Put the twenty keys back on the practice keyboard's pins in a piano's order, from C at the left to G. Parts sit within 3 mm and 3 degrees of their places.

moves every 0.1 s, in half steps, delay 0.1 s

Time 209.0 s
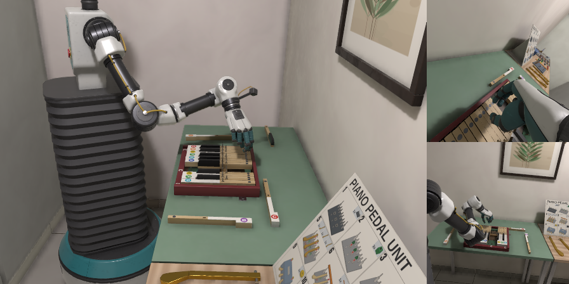C524 R528636557509600500540496408020t515530624i524564625m507564625r490541566l478539559e437612564

R554498635497442503500
R554498635497444503500
R554498635499444502500
R555498637499444502500
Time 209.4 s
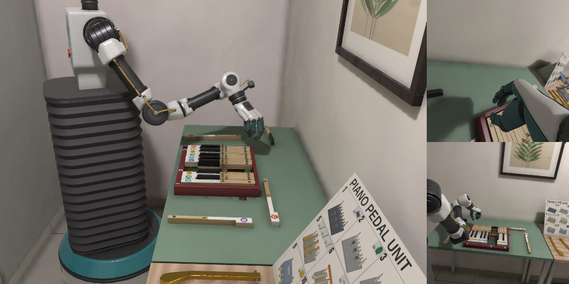C524 R539636582506600500571496430020t515530624i524564625m507564625r490541566l479539560e442616585

R554498635498444500500
R555498637496444501500
R552498635496442501500
R552502635498442500500
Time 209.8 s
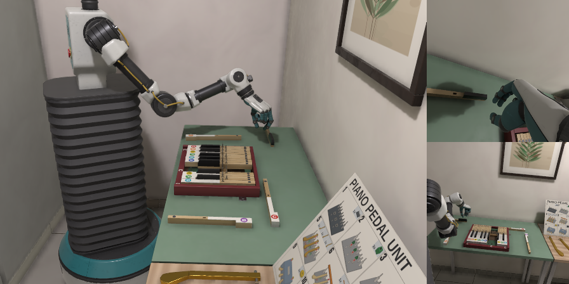C524 R550637609504600500592496461020t515530624i524564625m507564625r490541566l479539560e448613604

R551510629498446500500
R544532609498454500500t501505499i500498499m500498499l500500499
R534552586498464499500t501500500i500501500m499500500l501500500
R517554549500478498500t501504499i500498500m500498499l500500499
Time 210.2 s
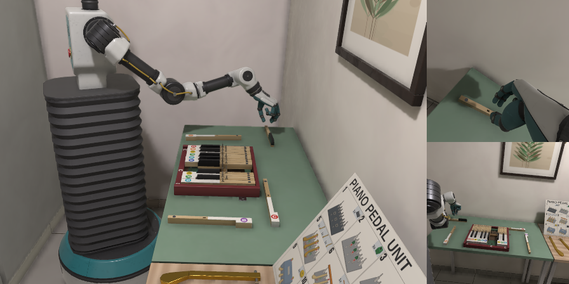C524 R560641632503600499600497494017t515532624i524563625m507563625r490541566l479539559e455604618

R506538523t501508498i499496499m500496499r500500497l500500498
R499516502502498500500t501512497i499494499m500494498l501500497
R498506499r500500497
Rt499492502i501503501m500503501r500500502l500500502
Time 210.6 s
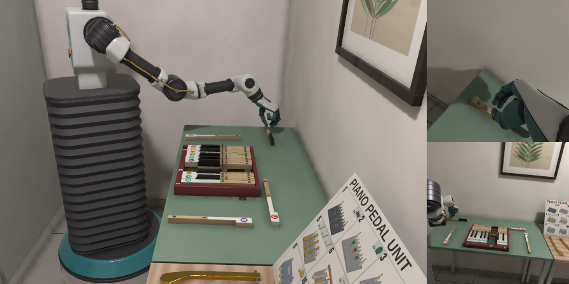C524 R562647637504600500600496501003t516541622i523559624m506559623r490540563l479539557e457602621

R498498499m500505502r500500502
Rr500500502l500500502
Rr500500501l500500501
Rr500500501
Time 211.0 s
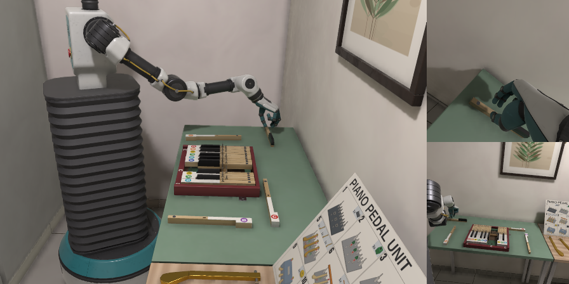C524 R562648637504600500600496501016t515531624i524562625m506563625r490540565l479539559e457601621

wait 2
R496504501t500499500i500502500m500501500
R496512501
R496522501
R498526500
